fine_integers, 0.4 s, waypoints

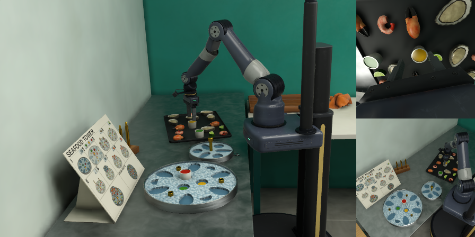R 391 -352 73, 0 1 -100, 26 -97 -1, 64. Base. Camera 588 1719 761, -6 -95 -32, -99 8 -7
39087,-35226,7263,-31040,-4112,-69,6447,0,0,0

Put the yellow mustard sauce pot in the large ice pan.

39017,-36578,6646,-31076,-4185,-70,6447,11,-6,4
